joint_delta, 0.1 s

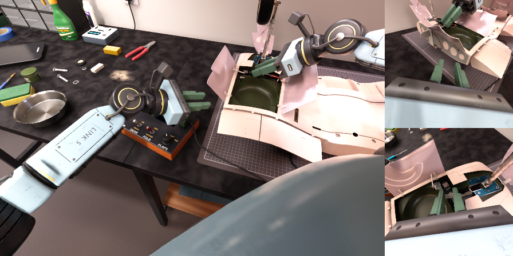R joints 106 106 -115 113 -77 37 -29, 404 -473 991, 69 32 -65, 44 -90 3, 20. L joints 56 -6 -72 68 -80 38 -63, 409 -279 959, -10 -93 -34, -97 17 -16, 26. Torso joints 297. Camera 86 -41 1324, 54 -34 -77, -53 -85 0

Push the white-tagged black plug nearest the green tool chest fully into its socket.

R500499500500499500502494 L500469497461499497487494
